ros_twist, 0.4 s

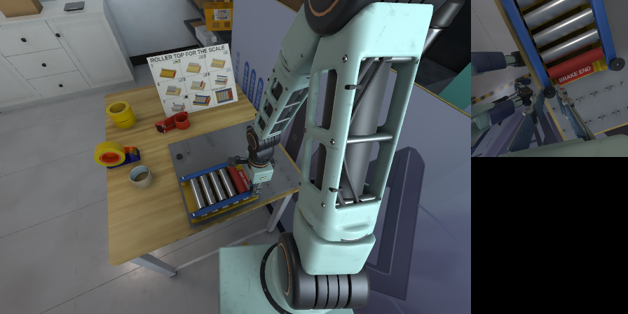R 327 44 85, 0 1 -100, 98 19 0, 27. Camera -7 132 735, 59 -3 -80, -6 -100 0

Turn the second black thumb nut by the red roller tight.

twist: {linear: {x: 0.001, y: -0.005, z: -0.001}, angular: {x: 0.00, y: 0.00, z: -2.24}}
gripper: {position: 0.023}
